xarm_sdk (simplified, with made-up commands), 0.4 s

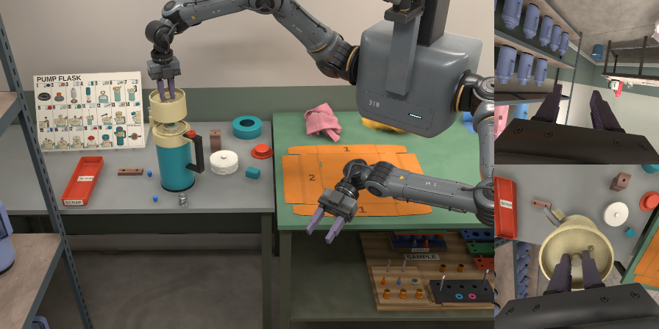R 430 -638 1090, 0 0 -100, -88 48 0, 22. L 537 20 924, 92 0 -39, 0 100 0, 49. Base. Camera 1463 543 1876, -63 -52 -57, -62 78 -3
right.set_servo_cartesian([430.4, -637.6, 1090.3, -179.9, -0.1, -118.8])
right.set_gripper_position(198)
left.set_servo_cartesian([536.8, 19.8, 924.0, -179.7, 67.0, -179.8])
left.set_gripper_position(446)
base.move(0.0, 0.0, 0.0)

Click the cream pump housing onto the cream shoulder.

right.set_servo_cartesian([431.0, -637.1, 1051.5, -179.8, 0.4, -117.5])
right.set_gripper_position(147)
left.set_servo_cartesian([536.9, 19.7, 924.2, -179.8, 67.0, -179.9])
